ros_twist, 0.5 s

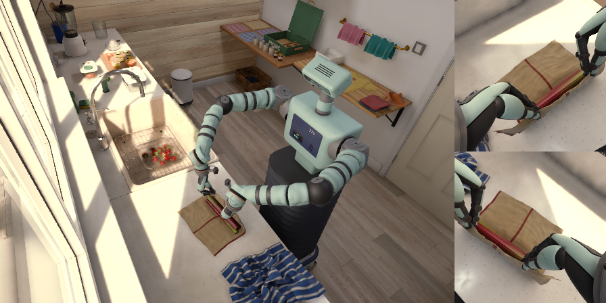R 515 -61 1015, -64 19 -74, 76 9 -64, 0, tips 11 39 105, 19 42 105, 4 47 104. L 500 73 1016, -58 -33 -74, -77 -9 64, 0, tips 14 -35 106, 19 -42 105, 4 -40 107. Base. Camera 966 700 2063, -41 -62 -67, -86 51 6

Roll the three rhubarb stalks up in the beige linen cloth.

right_twist: {linear: {x: 0.010, y: 0.001, z: 0.005}, angular: {x: -0.01, y: 0.01, z: 0.00}}
right_gripper: {position: 0.000}
right_thumb: {thumb_x: 0.000, thumb_y: 0.000, thumb_z: 0.000}
right_index: {index_x: 0.000, index_y: 0.000, index_z: 0.000}
right_middle: {middle_x: 0.000, middle_y: 0.000, middle_z: 0.000}
left_twist: {linear: {x: 0.010, y: 0.001, z: 0.005}, angular: {x: 0.00, y: 0.01, z: 0.00}}
left_gripper: {position: 0.000}
left_thumb: {thumb_x: 0.000, thumb_y: 0.000, thumb_z: 0.000}
left_index: {index_x: 0.000, index_y: 0.000, index_z: 0.000}
left_middle: {middle_x: 0.000, middle_y: 0.000, middle_z: 0.000}
cmd_vel: {linear: {x: 0.000, y: 0.000}, angular: {z: 0.000}}
